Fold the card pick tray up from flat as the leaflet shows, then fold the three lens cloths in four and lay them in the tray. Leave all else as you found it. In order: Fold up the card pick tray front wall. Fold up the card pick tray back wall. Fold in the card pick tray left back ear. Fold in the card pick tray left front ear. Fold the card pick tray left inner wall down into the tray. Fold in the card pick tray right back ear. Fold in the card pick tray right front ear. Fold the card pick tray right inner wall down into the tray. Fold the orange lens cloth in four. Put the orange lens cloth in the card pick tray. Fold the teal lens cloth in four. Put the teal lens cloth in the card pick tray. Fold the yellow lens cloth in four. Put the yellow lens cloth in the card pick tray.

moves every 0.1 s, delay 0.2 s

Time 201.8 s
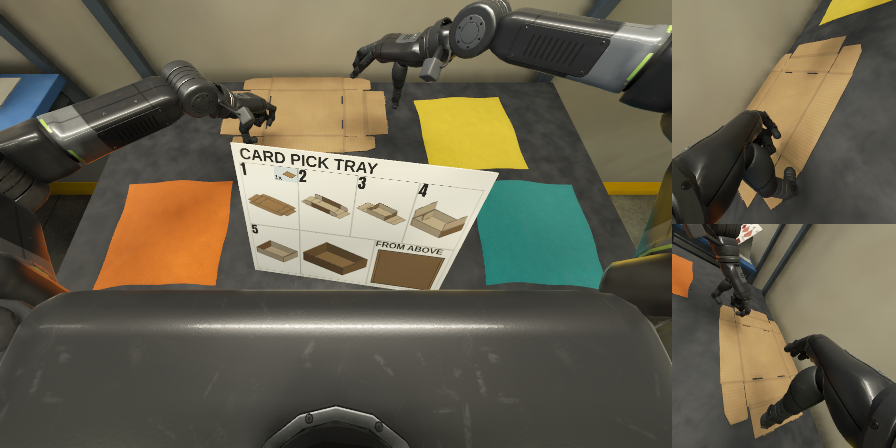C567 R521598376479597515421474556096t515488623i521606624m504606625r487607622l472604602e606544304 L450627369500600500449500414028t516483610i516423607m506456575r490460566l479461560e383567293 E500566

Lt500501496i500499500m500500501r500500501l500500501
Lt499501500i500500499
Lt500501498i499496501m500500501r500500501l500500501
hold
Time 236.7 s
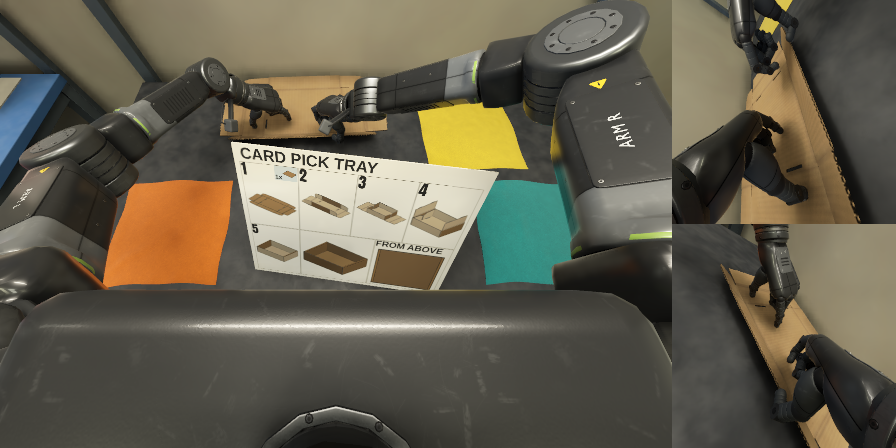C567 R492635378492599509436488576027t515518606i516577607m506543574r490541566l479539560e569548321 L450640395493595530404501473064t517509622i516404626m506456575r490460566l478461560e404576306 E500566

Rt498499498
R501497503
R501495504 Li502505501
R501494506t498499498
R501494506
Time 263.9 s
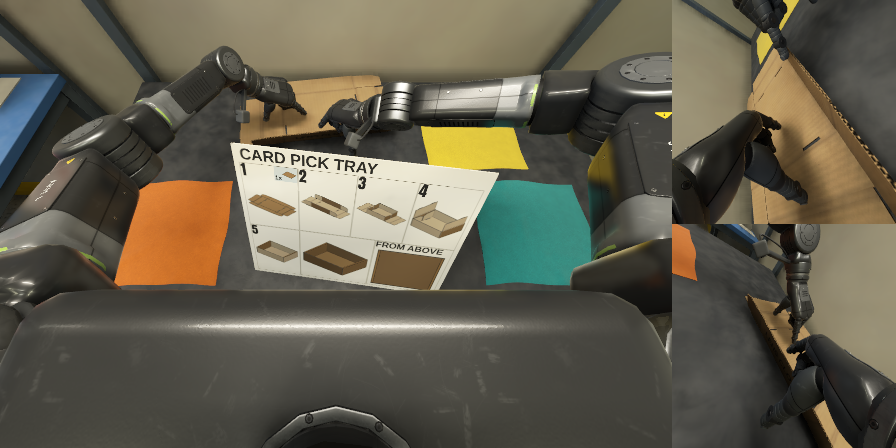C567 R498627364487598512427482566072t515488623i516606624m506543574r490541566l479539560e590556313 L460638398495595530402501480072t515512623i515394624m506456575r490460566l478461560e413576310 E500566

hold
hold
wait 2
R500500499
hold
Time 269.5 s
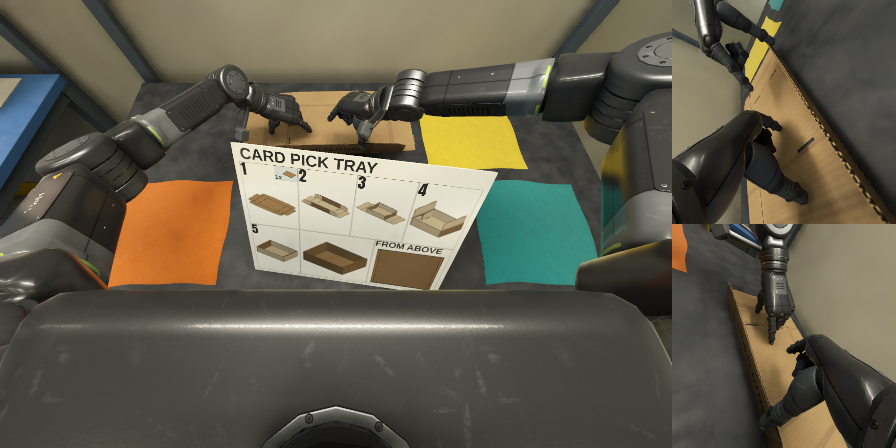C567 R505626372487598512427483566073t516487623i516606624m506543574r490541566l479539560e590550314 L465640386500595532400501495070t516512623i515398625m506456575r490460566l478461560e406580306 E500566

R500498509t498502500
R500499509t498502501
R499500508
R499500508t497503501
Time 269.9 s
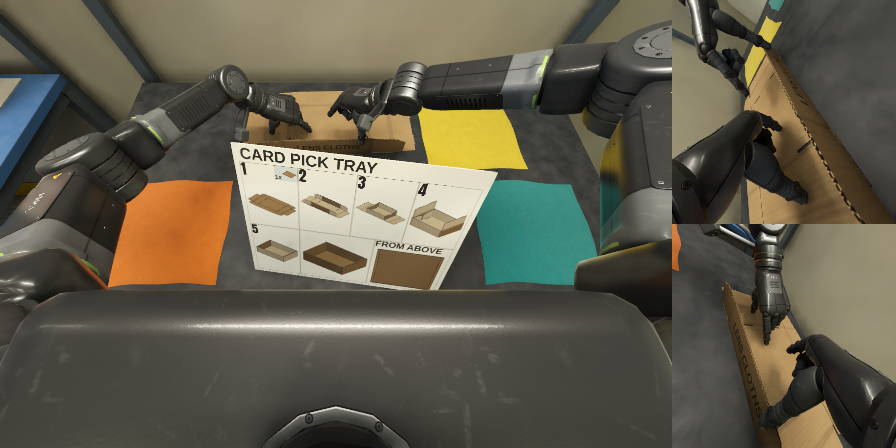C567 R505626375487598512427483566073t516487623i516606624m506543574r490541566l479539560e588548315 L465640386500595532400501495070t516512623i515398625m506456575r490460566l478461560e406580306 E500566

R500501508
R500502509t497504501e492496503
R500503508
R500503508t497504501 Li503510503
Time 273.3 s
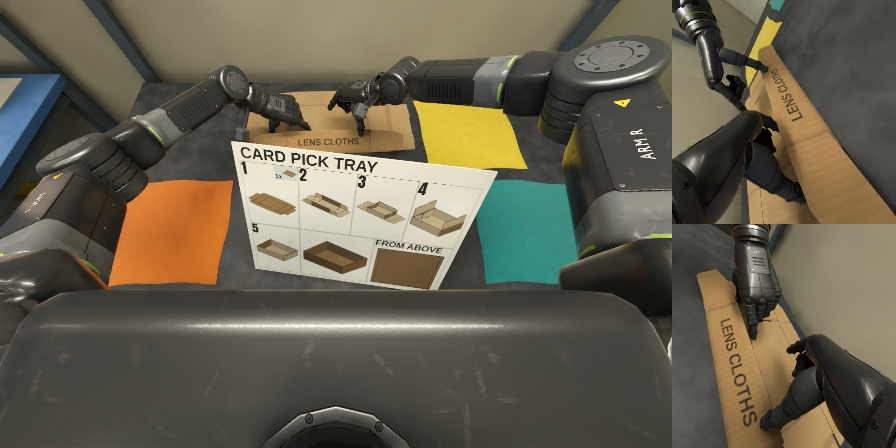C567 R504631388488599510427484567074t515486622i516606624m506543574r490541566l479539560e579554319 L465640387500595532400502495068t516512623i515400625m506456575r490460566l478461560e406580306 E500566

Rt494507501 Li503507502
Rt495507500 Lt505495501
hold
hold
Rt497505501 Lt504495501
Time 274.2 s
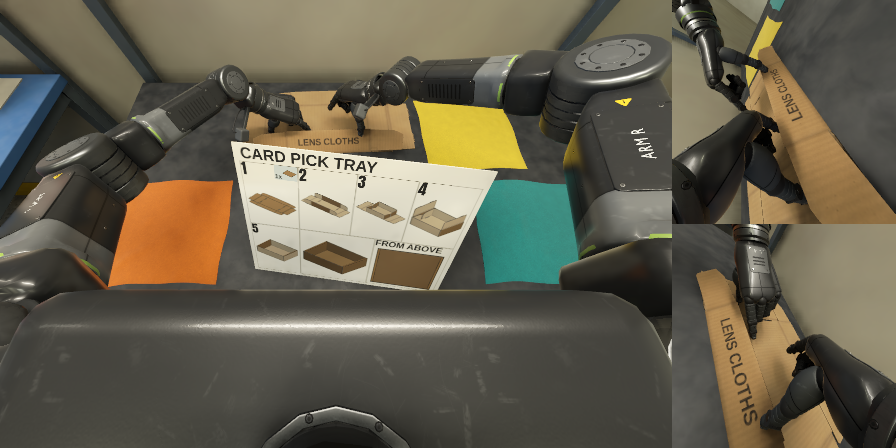C567 R505631388489599511427484567073t516487622i516606624m506543574r490541566l479539560e579554319 L465640387500595532400502494069t516512623i515401626m506456575r490460566l478461560e406580306 E500566

Li504506502
R500500501500500500500 Li504507502
R500500499
R500499496501499502500
R500497494502499503500 Lt502496501
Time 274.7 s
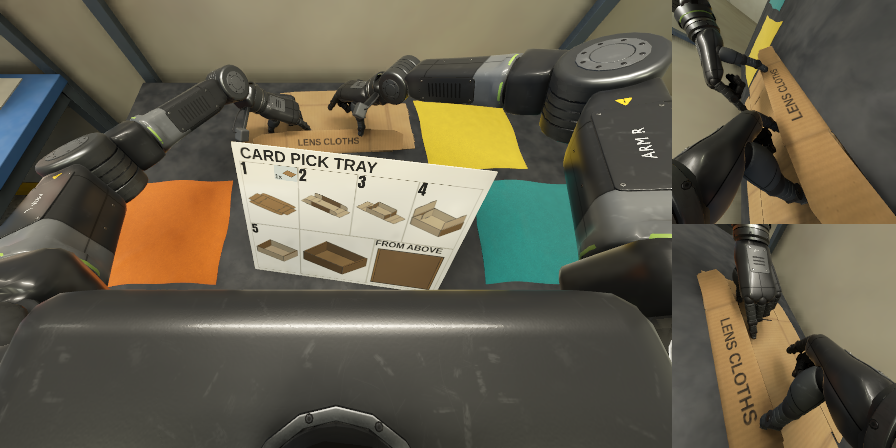C567 R505631387490599510427486567072t516487622i516606624m506543574r490541566l479539560e579554319 L465640386500595532400502494069t516512623i515400625m506456575r490460566l478461560e405580306 E500566

R500495493 L499509497
R500493492 Li504508502
R500491491
R501489490t499503500 Lt501496500i503508502
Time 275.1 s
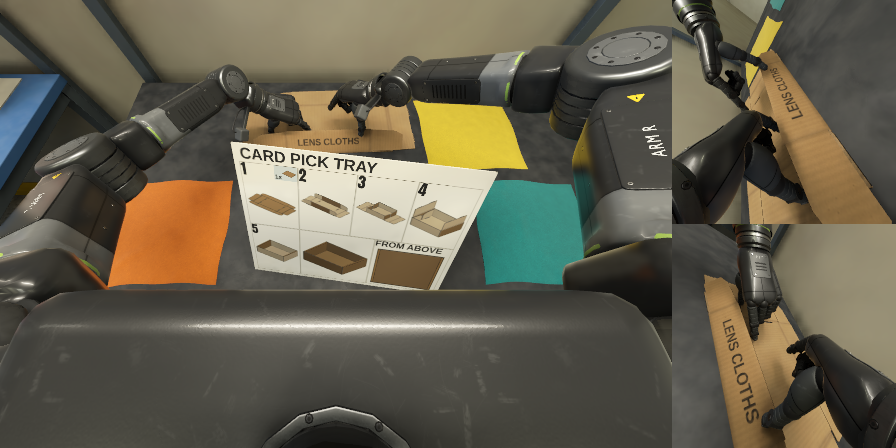C567 R505629385488599511427483566070t514489622i516606624m506543574r490541566l479539560e581552318 L465640386500595532400502494069t516512623i516401625m506456575r490460566l478461560e405580306 E500566

R502489490e506485498
R504488489e508485497
R506488487 Lt503496501
R507488486 Lt501495501
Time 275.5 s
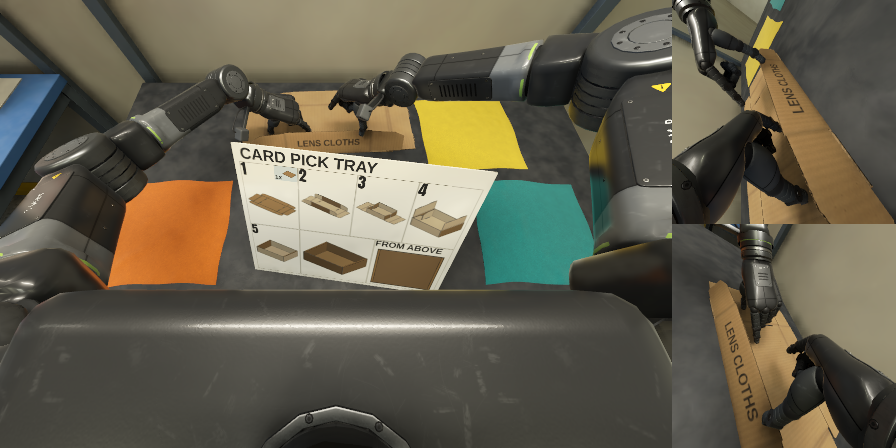C567 R505626382487598512427483566068t514491622i516606624m506543574r490541566l479539560e583547317 L465640386500595532400502494069t516512622i516400625m506456575r490460566l478461560e405580306 E500566

R508489486
R506492490 L499508496
Rt502497501 Lt500495501
Rt502496501
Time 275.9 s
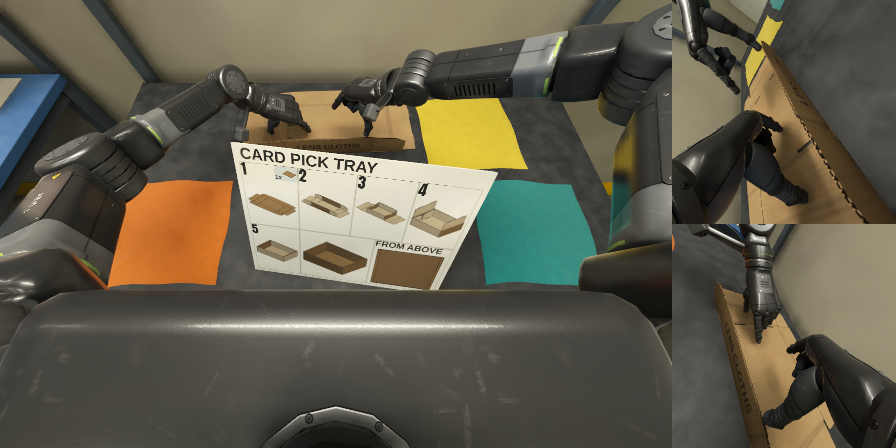C567 R508621377487598512427483566067t513492622i516606624m506543574r490541566l479539560e588543315 L465640386499595532400501494068t516512622i516400625m506456575r490460566l478461560e405579306 E500566

R499499499
Rt501499500
hold
hold
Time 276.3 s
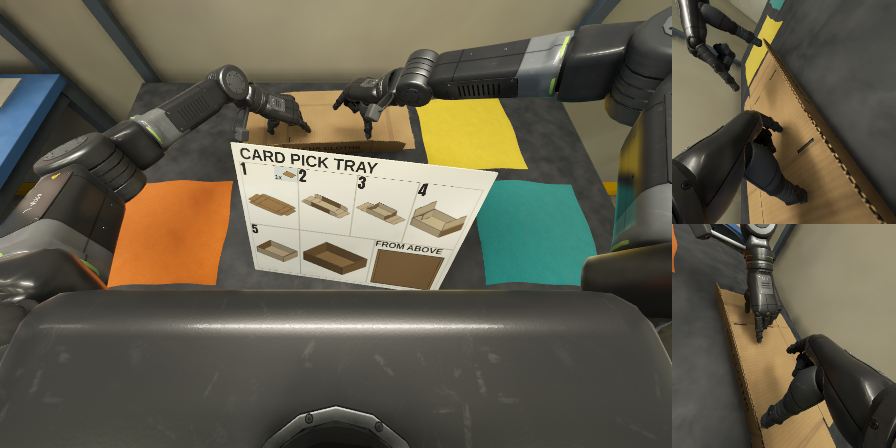C567 R509621376487598512427483566072t515488623i516606624m506543574r490541566l479539560e589543314 L465640386499595532400501494067t515511622i516401625m506456575r490460566l478461560e405579306 E500566

L499508494
L499508490
L500508486499502501500i503508502
L500508482
L500508480t504498501
L499508480t505498500
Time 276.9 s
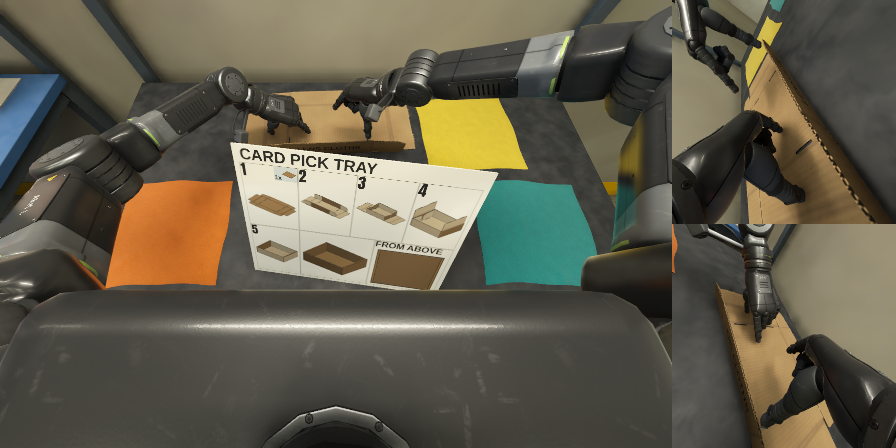C567 R508621376487598512427483566072t515488623i516606624m506543574r490541566l479539560e589543314 L465640384500595532400502494065t513509623i515402626m506456575r490460566l478461560e403580304 E500566

L500508480498502501500t506499500i504506501
L500508481i504505501
L500509480
L499509480499502502500
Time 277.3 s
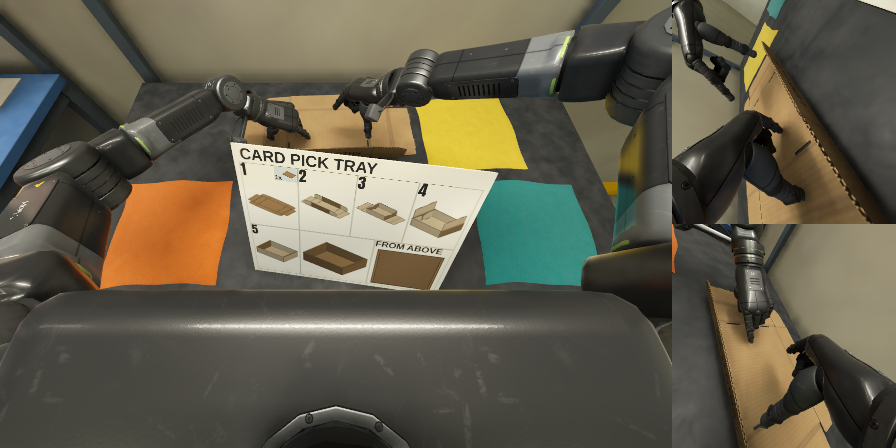C567 R508621376487598512427483566072t515488623i516606624m506543574r490541566l479539560e590543314 L465640379500595532400502495065t513509622i515402626m506456575r490460566l478461560e399580301 E500566

L499509480
L499509480
L500509480498501501500t505499501i505505502
L500509480498502501500
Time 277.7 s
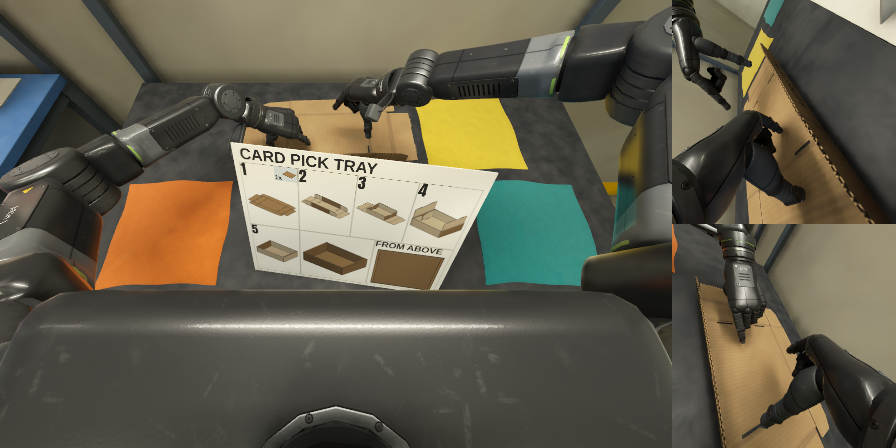C567 R508621376487598512427483566072t515488623i516606624m506543574r490541566l479539560e589543314 L465640373500594533400502497064t514509622i515402625m506456575r490460566l478461560e396580299 E500566

L500508480
L499509480
L499509480i505504501
L500509480498502502500t506500500i505503501
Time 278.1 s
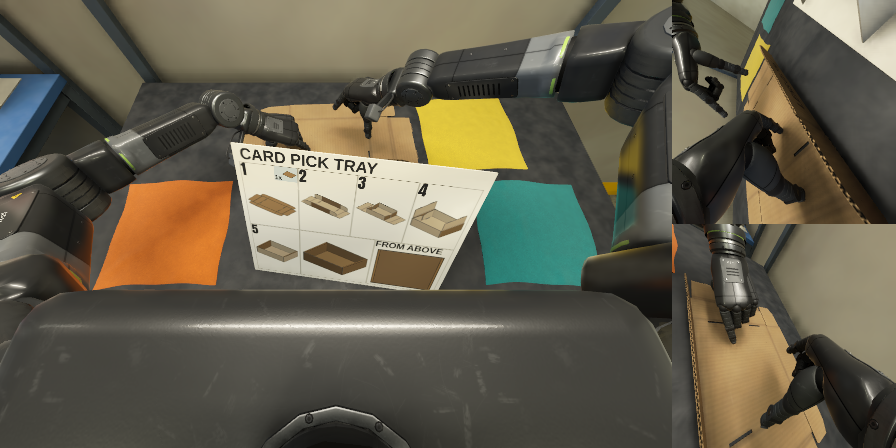C567 R508621376487598512427483566072t515488623i516606624m506543574r490541566l479539560e589543314 L466640368501594533400502498064t513509623i515403626m506456575r490460566l478461560e392580296 E500566

L500508479t506500500
L500508481i505502501
L499509486498501501500
Lt504500500
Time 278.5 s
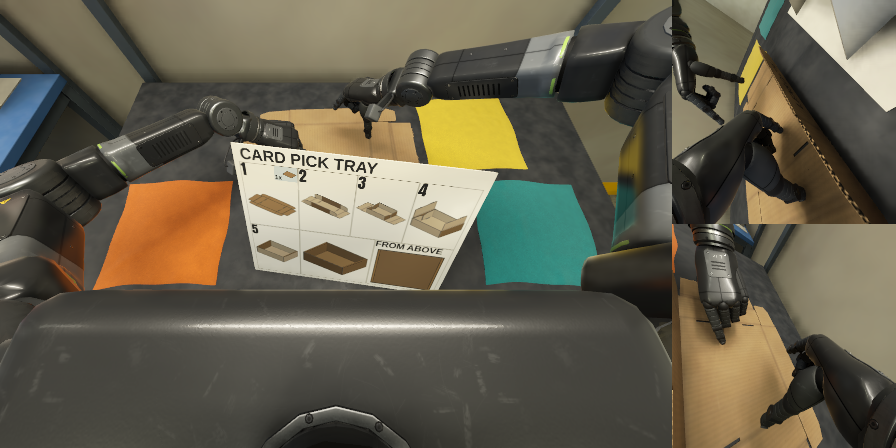C567 R508621376487598512427483566072t515488623i516606624m506543574r490541566l479539560e589543314 L466640362501594533400502499064t514509623i516402626m506456575r490460566l478461560e389580293 E500566

Li504502500
Li504501500
hold
L499508495
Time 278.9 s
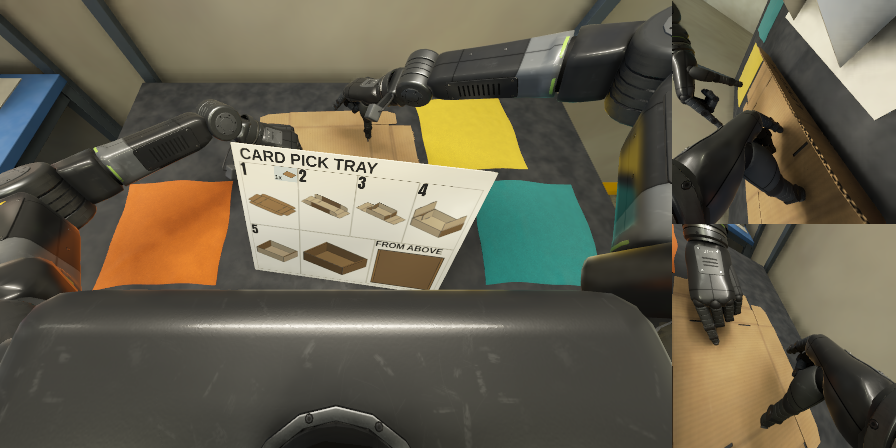C567 R508621376487598512427483566072t515488623i516606624m506543574r490541566l479539560e589543314 L466640360502595533400502499064t514509623i516402626m506456575r490460566l478461560e388580292 E500566

hold
Li503503501
Li503504501
hold
Li503505502
hold
Li503506502
hold
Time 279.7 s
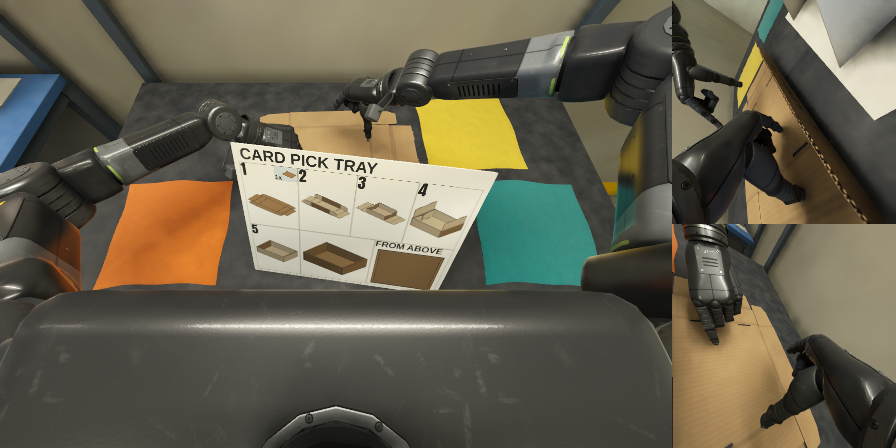C567 R508621376487598512427483566072t515488623i516606624m506543574r490541566l479539560e589543314 L466640360502595532400502500064t514509623i516402626m506456575r490460566l478461560e388580292 E500566

Li503505501
Li503504501
hold
Li503503501
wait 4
Li503503501
hold
Li503502500
hold
hold
L499508495i503503501
L499508493
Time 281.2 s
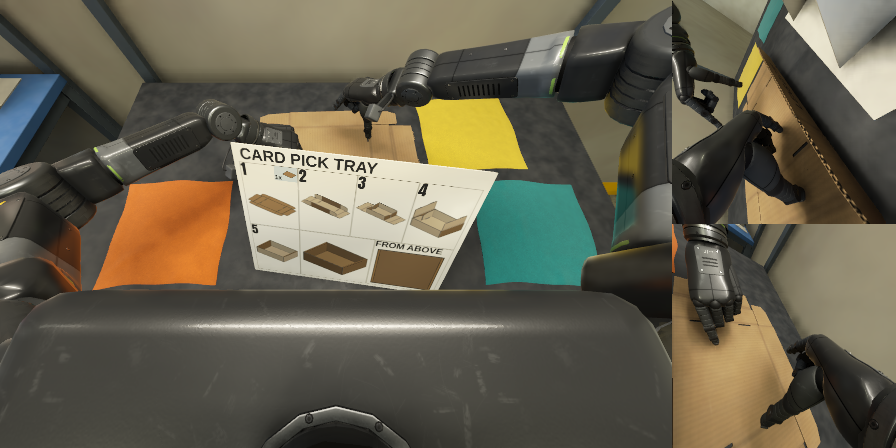C567 R508621376487598512427483566072t515488623i516606624m506543574r490541566l479539560e589543314 L466640360501595532400502500065t514509623i516401625m506456575r490460566l478461560e388580292 E500566

L500508489i503504502
L500508486i503505502
L500508485i503506502
L500508486i503505501
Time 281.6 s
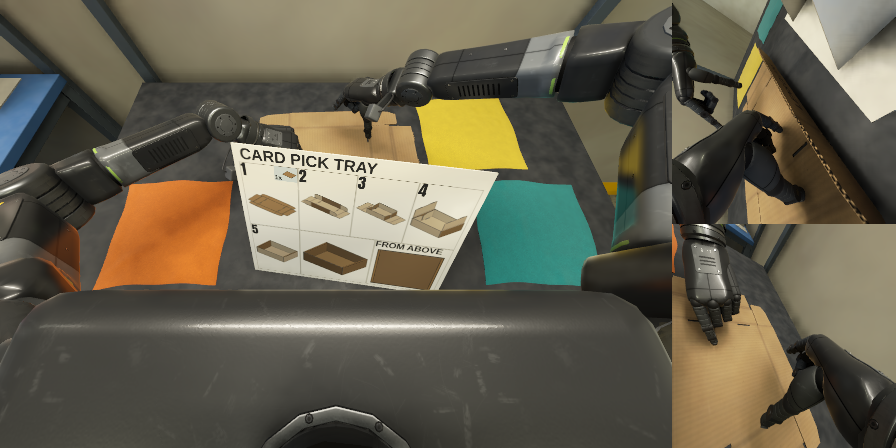C567 R508621376487598512427483566072t515488623i516606624m506543574r490541566l479539560e589543314 L466640358501595532400502500065t513509623i515402626m506456575r490460566l478461560e388580292 E500566

L500508485
L500508486i504504501
L500508485i504503501
hold
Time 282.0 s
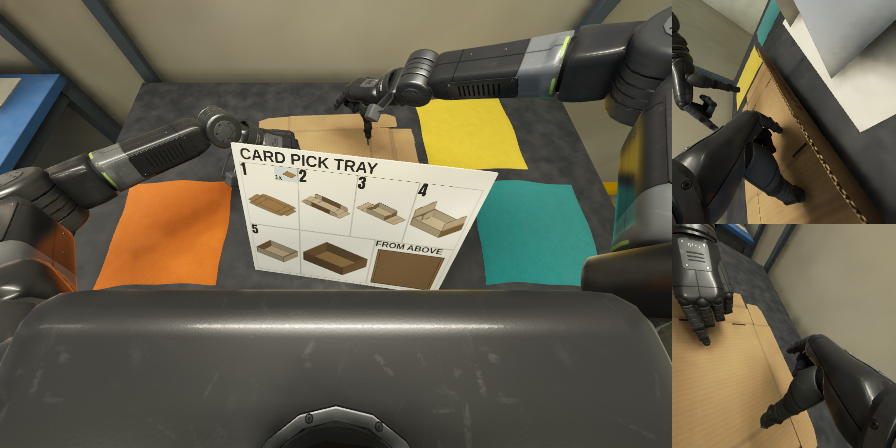C567 R508621376487598512427483566072t515488623i516606624m506543574r490541566l479539560e589543314 L466640355502595533400502500065t513509622i515402626m506456575r490460566l478461560e386580290 E500566

L500508491
hold
Li505504501
hold
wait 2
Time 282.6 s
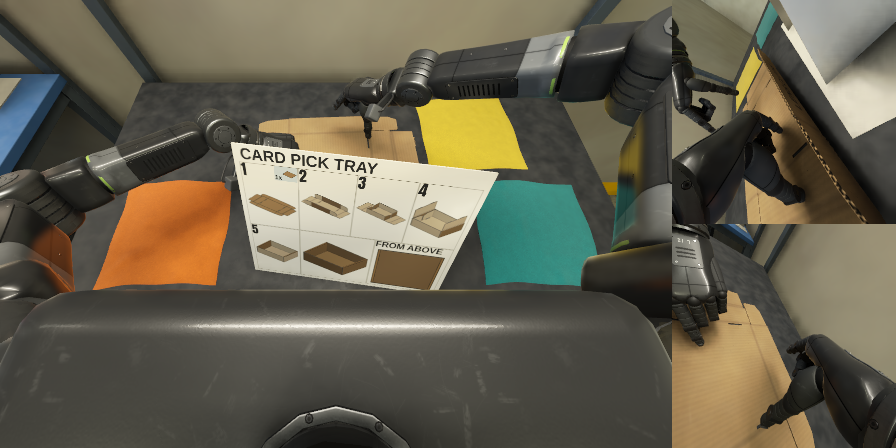C567 R509621376487598512427483566072t515488623i516606624m506543574r490541566l479539560e590543314 L466640353502595533400502500065t513509622i515402626m506456575r490460566l478461560e385579289 E500566

L491490500
L483474506498500502500t504490503i503508502
L484471519499494502500t500488502i499506500
R500499498501499499500 L493482527498487501500t497490501i496502499
R498501492501494498500e500501500 L498493531498483502500
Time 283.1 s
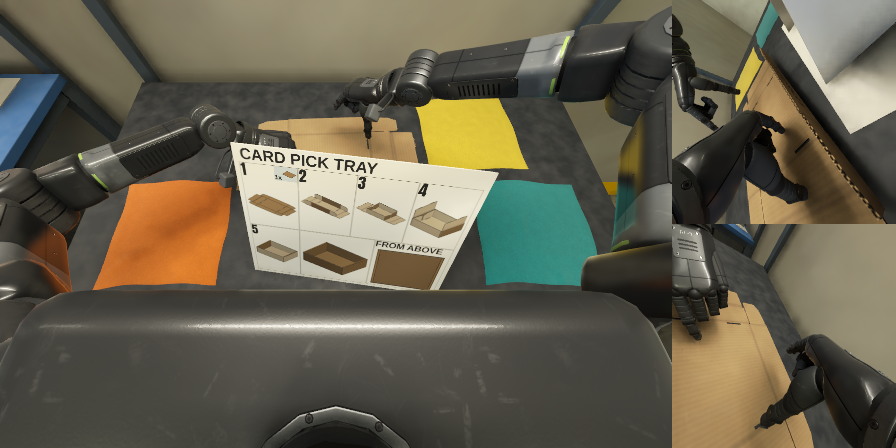C567 R508621376487598512427483566072t515488623i516606624m506543574r490541566l479539560e590543314 L463636353501595531400501499061t518507623i519406627m506456575r490460566l478461560e384577288 E500566

R495502486500489496500e500503500 L499495532498482502500t499497499i499501498
R492503482500485495500 L498495532498482502500t500485500i500515500m500500498r500500498l501500499
R491503481500485494500 L498495532498482502500t500499500i500501500m500500499r500500499l501500500
R491503480501484494500 L498495533498481502500t499502499i500498499r500500501
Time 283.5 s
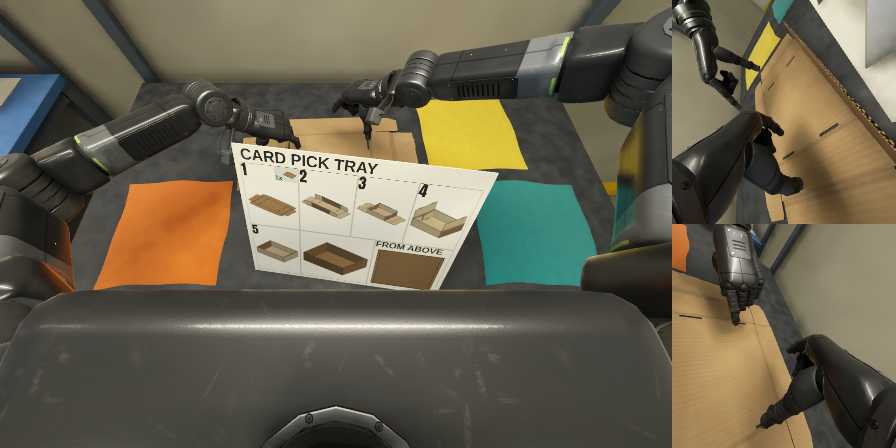C567 R508622374489599511422484561072t515488623i516606624m506543574r490541566l479539560e590543314 L461632365493596528402498480049t515497624i515409625m506456575r490460566l478461560e387576293 E500566

R492503481501485495500 L498495533498482502500m500500501r500500501
R492503481500484495500 L498495532498482502500
R492505482500485495500 L499496531498482502500t501500499i500501496
R488512482501486495500 L507504528498483502500t501496493i500507487
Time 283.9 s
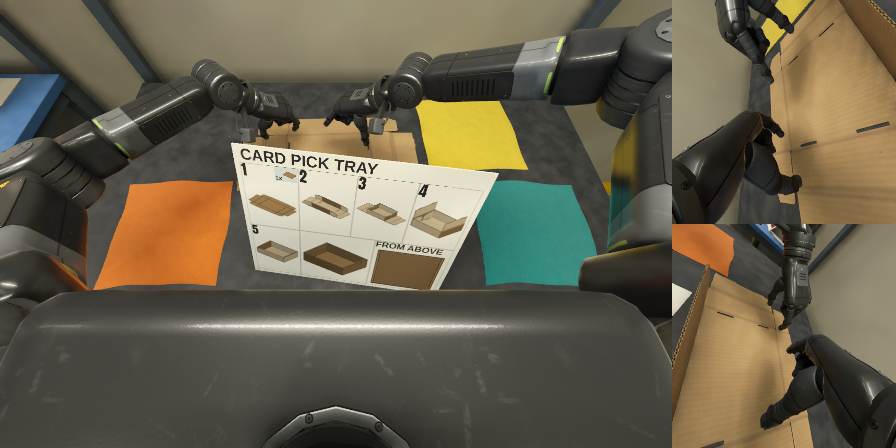C567 R504623367494599511410490543072t515488623i516606624m506543574r490541566l479539560e589545314 L459631377485596521410495457045t514495624i515412624m506456574r490460566l479461560e395575300 E500566

R485521482502487495500 L514512524499485502500t502489485i501511484e531501519
R483526482503487495500e481512508 L520518521499487502500t501490487i500505493
R484527483503487495500e481512507 L520519521499487502500t500492498i501506499m500500499r500500499l500500499
R488521488 L521519521498487502500t499500497i500501498m501500500r500500499
